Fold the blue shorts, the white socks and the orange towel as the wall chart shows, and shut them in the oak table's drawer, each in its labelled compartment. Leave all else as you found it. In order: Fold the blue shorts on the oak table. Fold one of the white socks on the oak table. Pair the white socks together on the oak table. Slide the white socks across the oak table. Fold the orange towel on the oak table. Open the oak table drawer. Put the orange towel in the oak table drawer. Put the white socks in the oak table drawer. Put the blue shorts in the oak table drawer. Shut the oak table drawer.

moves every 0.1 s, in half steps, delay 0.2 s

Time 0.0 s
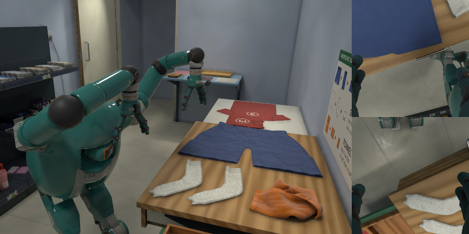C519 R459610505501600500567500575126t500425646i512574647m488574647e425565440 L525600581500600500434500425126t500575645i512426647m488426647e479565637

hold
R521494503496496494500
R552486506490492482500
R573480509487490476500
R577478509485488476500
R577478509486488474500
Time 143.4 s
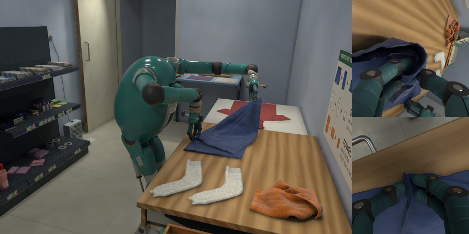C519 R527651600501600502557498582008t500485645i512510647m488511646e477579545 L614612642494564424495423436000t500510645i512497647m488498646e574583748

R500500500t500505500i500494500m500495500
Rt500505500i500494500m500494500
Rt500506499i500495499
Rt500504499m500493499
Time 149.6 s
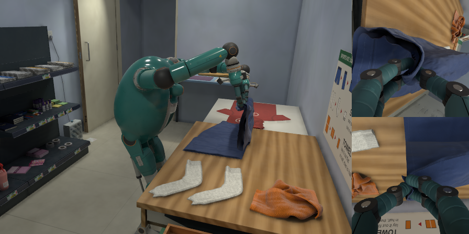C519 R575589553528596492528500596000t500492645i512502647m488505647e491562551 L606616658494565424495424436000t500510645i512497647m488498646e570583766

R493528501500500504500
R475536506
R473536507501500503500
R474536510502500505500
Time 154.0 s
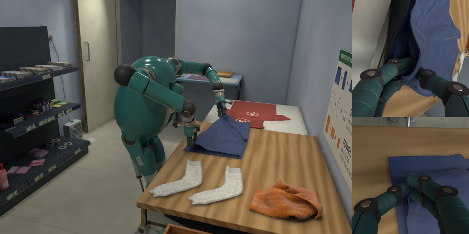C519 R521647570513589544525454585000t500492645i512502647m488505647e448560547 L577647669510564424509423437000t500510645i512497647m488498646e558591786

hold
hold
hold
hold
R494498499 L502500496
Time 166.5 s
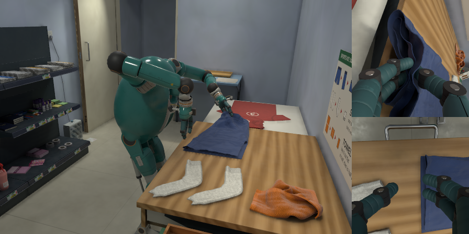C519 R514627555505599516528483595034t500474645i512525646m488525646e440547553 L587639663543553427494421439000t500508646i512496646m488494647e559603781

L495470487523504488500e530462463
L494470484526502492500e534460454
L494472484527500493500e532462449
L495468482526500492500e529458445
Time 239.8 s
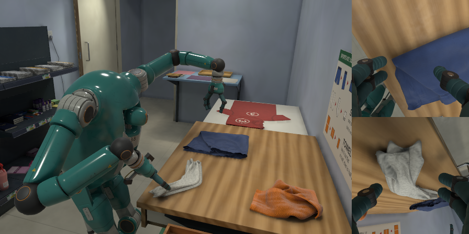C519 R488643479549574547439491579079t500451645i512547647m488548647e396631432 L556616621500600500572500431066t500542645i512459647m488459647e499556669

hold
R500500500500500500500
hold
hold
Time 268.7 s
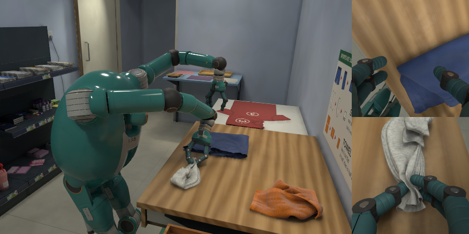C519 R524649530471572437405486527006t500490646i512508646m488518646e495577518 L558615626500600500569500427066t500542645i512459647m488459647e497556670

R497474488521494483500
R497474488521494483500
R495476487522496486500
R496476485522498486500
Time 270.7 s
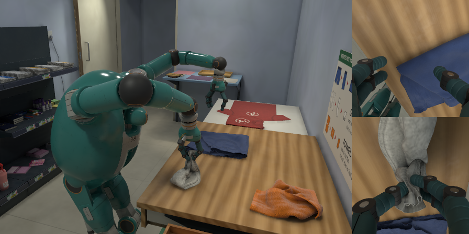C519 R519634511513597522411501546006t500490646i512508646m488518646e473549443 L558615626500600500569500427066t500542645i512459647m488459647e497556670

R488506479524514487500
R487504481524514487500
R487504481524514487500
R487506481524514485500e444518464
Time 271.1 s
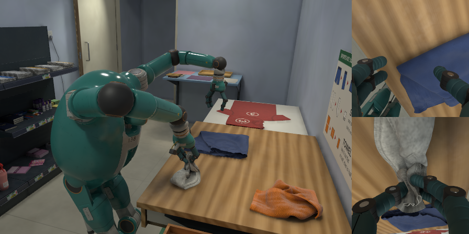C519 R516635507526590536417501556006t500490646i512508646m488518646e462553431 L558615626500600500569500427066t500542645i512459647m488459647e497556670

R487512481521514483500
R487516485518512484500
R486516487518510484500
R486518487518512484500
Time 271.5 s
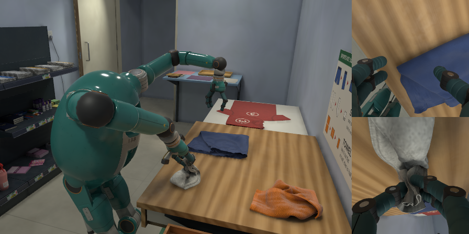C519 R514637503540579547424501565006t500490646i512508646m488518646e450558423 L558615626499600500569500427066t500542645i512459647m488459647e497556670

R487518485519512482500
R487518485517512481500
R486518487517512481500
R488516488516510483500
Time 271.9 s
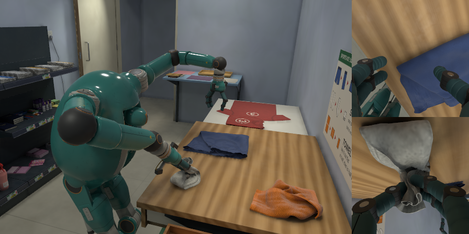C519 R511640500553566553429500571006t500490646i512508646m488518646e440567417 L558615626500600500569500427066t500542645i512459647m488459647e497556670

R491510491511506490500
R497504497
hold
hold
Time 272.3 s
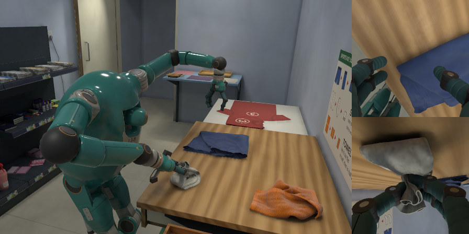C519 R509642498562556555434500575006t500490646i512508646m488518646e429579414 L558615626500600500569500427066t500542645i512459647m488459647e497556670

hold
hold
R496502494
R493502490501498498500
R492504488502496496500
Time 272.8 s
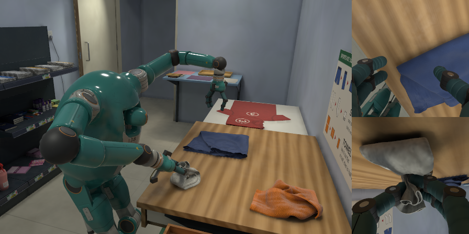C519 R509642498562555555434500575006t500490646i512508646m488518646e429579414 L558615626500600500569500427066t500542645i512459647m488459647e497556670

R492504488
R494504489501496498500
R494504489503496497500
R492506488
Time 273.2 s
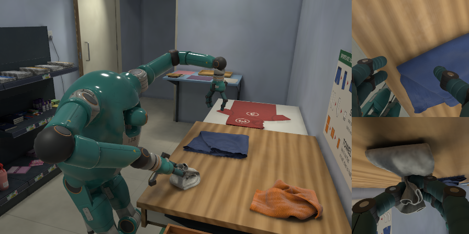C519 R507643496562554557432500573006t500490646i512508646m488518646e426578413 L558615626500600500569500427066t500542645i512459647m488459647e497556670

R492508488501496498500
R492506488501494498500
R494506489
R495506491501498498500
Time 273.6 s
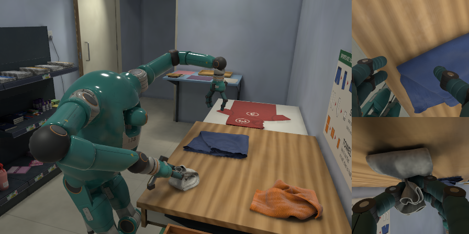C519 R506644493561552560430500571006t500490646i512508646m488518646e424578413 L558615626500600500569500427066t500542645i512459647m488459647e497556670

hold
R500500500
hold
hold
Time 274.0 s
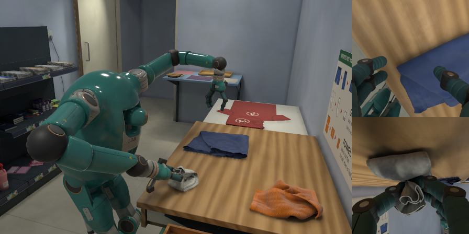C519 R505645492561551561429501570006t500490646i512508646m488518646e422577413 L558615626500600500569500427066t500542645i512459647m488459647e497556670

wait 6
Rt500498499i500502500m500501500
Rt500489500i500511501m500506500
Rt500481500i500520500m500511500
Rt500482500i500520500m500511500
Rt500488500
Ri500507500
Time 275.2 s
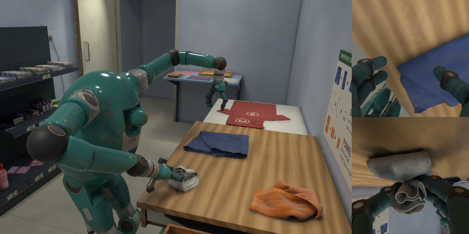C519 R505645492560551561429500570023t500480646i512517647m488524646e422577413 L558615626500600500569500427066t500542645i512459647m488459647e497556670

hold
hold
hold
hold
hold
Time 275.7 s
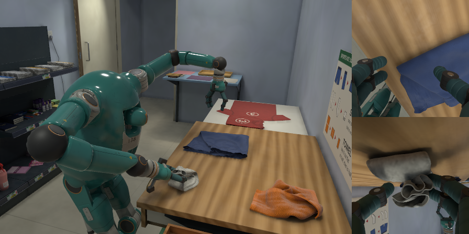C519 R505645492561551561429500570046t500468646i512531647m488531646e422577413 L558615626500600500569500427066t500542645i512459647m488459647e497556670

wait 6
Re496508500
hold
Re494508499
hold
Re490510498
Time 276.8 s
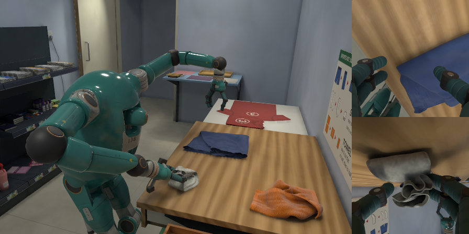C519 R505645492560551561429500570046t500468646i512531647m488531646e422578413 L558615626500600500569500427066t500542645i512459647m488459647e497556670

R502500501
Re489518500
Re488522501
Re485522500
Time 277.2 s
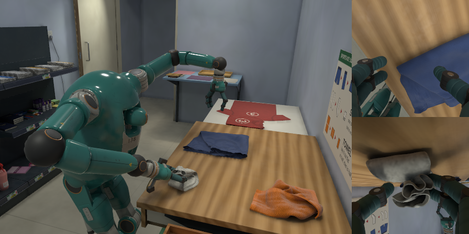C519 R505645492560551561429500570046t500468646i512531647m488531646e420580413 L558616626499600500569500427066t500542645i512459647m488459647e497556670

Re485524500
Re482528501
Re481534503
Re479534502
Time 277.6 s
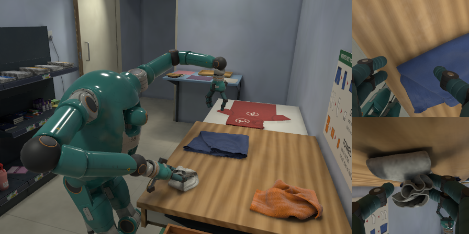C519 R505645492560551561429500570046t500468646i512531647m488531646e417585413 L558615626500600500569500427066t500542645i512459647m488459647e497556670

Re478542505
Re475548506
Re474554510
R499498497e478542510
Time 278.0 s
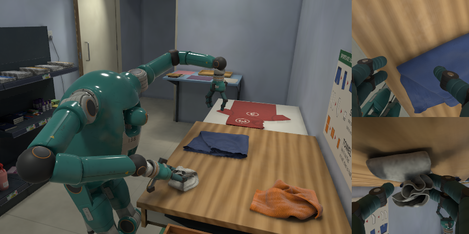C519 R505645492560552561429500570046t500468646i512531647m488531646e413593414 L558615626500600500569500427066t500542645i512459647m488459647e497556670

R497498497
R495496496
R494496495
R493492492
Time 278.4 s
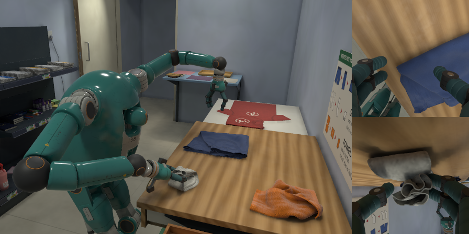C519 R505645492560551561429500570046t500468646i512531647m488531646e409600415 L558615626500600500569500427066t500542645i512459647m488459647e497556670

R488486488498502504500
R483482484496504505500
R481480483496504505500
R483480484496502505500
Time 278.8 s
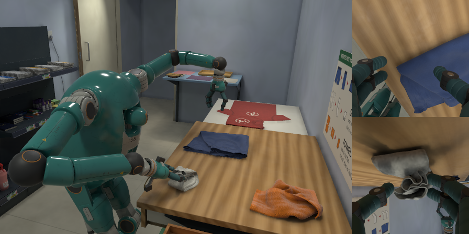C519 R503643490560552560429500571046t500468646i512531647m488531646e407596414 L558615626500600500569500427066t500542645i512459647m488459647e497556670

R483480484496502505500
R488474488494506508500
R497466492489512515500
R504458495485516519500
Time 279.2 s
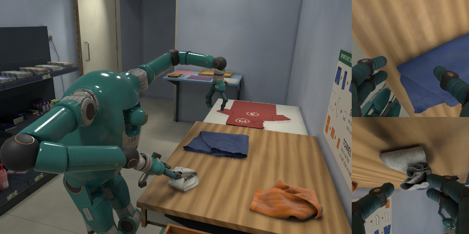C519 R499639486559557557431500573046t500468646i512531647m488531646e404585414 L558615626500600500569500427066t500542645i512459647m488459647e497556670

R509458495484518521500
R509458495484520521500e537514497
R509458495484518521500e548538495
R514460498486518522500e574548501
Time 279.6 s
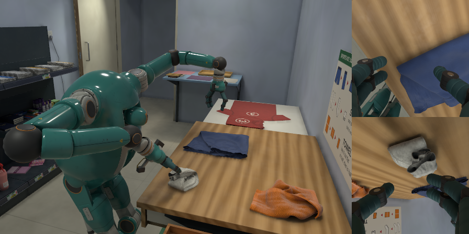C519 R500630484557571542441499580046t500468646i512531647m488531646e408578413 L558615626500600500569500427066t500542645i512459647m488459647e497556670

R525466507488520526500
R536466512488520526500
R539468515488520527500
R539466515488520526500
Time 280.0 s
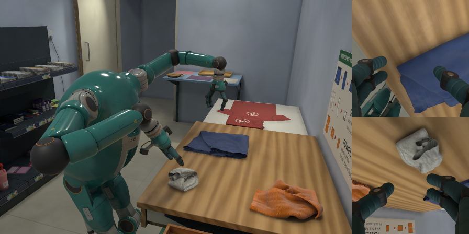C519 R504622484549583527453499588046t500468646i512531647m488531646e423586413 L558615626500600500569500427066t500542645i512459647m488459647e497556670

R539466515488520526500
R540466514488520526500e602468542
R540466514488520526500e594462545
R530474511492516518500
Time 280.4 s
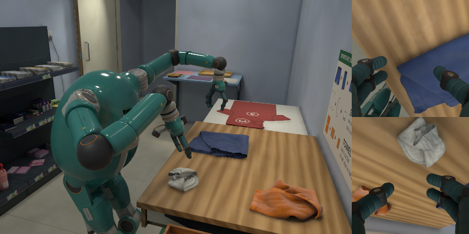C519 R512615487535593514468498595046t500468646i512531647m488531646e449586420 L558615626500600500569500427066t500542645i512459647m488459647e497556670

R515490507496508509500
hold
hold
hold
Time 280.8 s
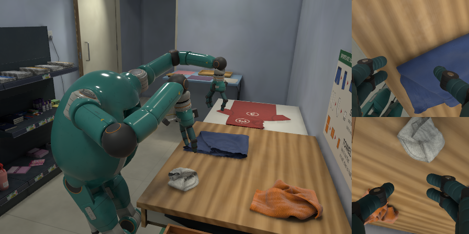C519 R517611489525597506477500597046t500468646i512531647m488531646e463581427 L558615626500600500569500427066t500542645i512459647m488459647e497556670

B503498500
B513492500
B527485500
B539478500
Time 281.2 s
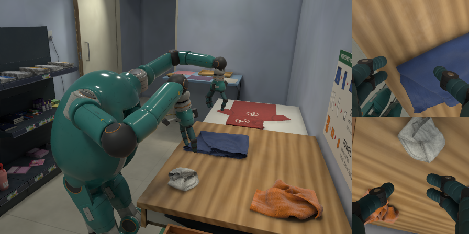C519 R517611489525597506477500597046t500468646i512531647m488531646e464581427 L559615625500600500569500427066t500542645i512459647m488459647e498556670

B546473500
B548472500
B546474500
B538478500
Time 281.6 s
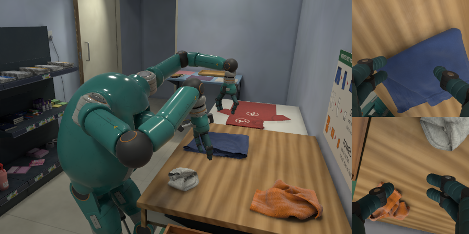C519 R531611474525597506477500597046t500468646i512531647m488531646e475581415 L572616611499600500569500427066t500542645i512459647m488459647e509556658

B526485500
B512493500
hold
hold
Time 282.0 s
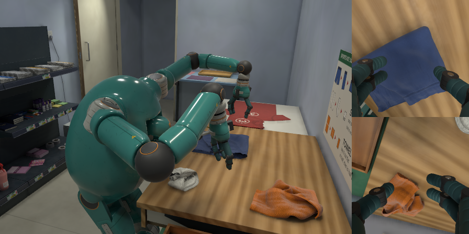C519 R543611461525597506477500597046t500468646i512531647m488531646e488581401 L585616598499600500569501427066t500542645i512459647m488459647e523556644

hold
hold
hold
hold
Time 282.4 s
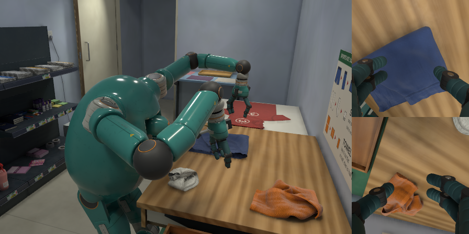C519 R542611462525597506477500597046t500468646i512531647m488531646e489581400 L583615599500600500569500427066t500542645i512459647m488459647e523556644

hold
R491498487502494496500 L477504472500510500500t500507500i500493500m500493500
R483496470503488493500 L457510441500522500500t500515500i500485500m500485500
R478496461503486493500 L444510429500526500500t500521500i500478500m500478500
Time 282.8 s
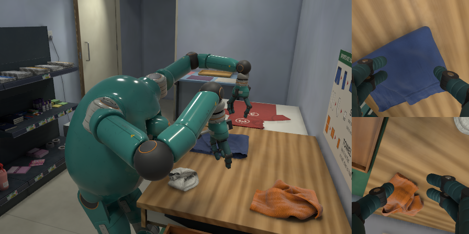C519 R542611462526596506476500597046t500468646i512531647m488531646e489581400 L583615598500600500568500427066t500542645i512459647m488459647e523556644

R477496463503486493500 L444508429500526500500t500525500i500475500m500475500
R478496466504486491500 L445510431500526500500t500518500i500485500m500485500
R481494465504486491500 L445512431500526500500i500490499m500490499
R479494464503484493500 L445510431500526500500t500504499
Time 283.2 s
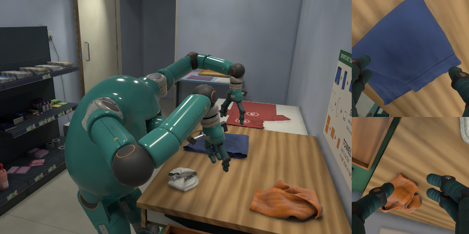C519 R538610454530595512466499594046t500468646i512531647m488531646e478581394 L572618583500600500553500415119t500569646i512432647m488432648e524556643

R479496464503484493500 L446510430499528502500e531498475
R478496466503486493500 L446510430499528502500t500501500e535494467
R478496466503486493500 L446510430500526500500
R479496464506486492500 L445510431500526500500
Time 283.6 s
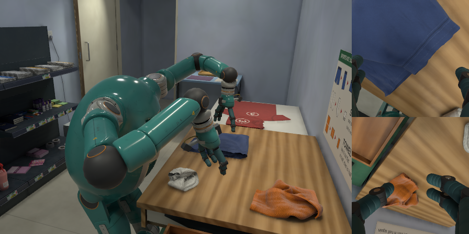C519 R533609447534592518456499590046t500468646i512531647m488531646e463579389 L560620568500600500535500406126t500575645i512426647m488426647e529556638

R479494464506486492500 L448508430498526499500
R479496464503486493500 L446512430499526502500
R479496464503486493500 L446512430499526502500
R479496464504486491500e424438514 L447510432500526500500
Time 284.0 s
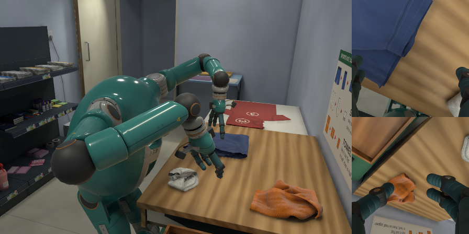C519 R529608439537589525446499584046t500468646i512531647m488531646e448575386 L548622553501600500516500401126t500575646i512426647m488426647e538556629

R478496466504486491500e425400530 L447510432500526500500
R481496474504488495500e445380543 L453514435500524500500
R488498477503490497500 L456518436499520502500
R491498476502492496500 L461520436499518502500
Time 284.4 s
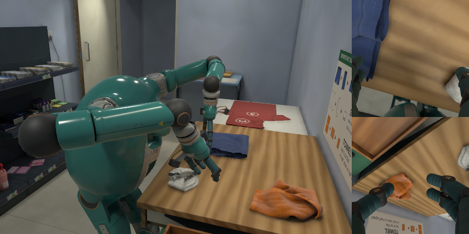C519 R524607432539587531438500578046t500468646i512531647m488531646e432561389 L537624538500600501497501400126t500575646i512426647m488426647e548557614

R490498474502494496500 L461520436500520500500e524506414
R488498477502494496500 L459518435500520500500e518504412
R488498479503492497500 L458518437500518500500e513508414
R488498479503492497500 L460518438500518500500
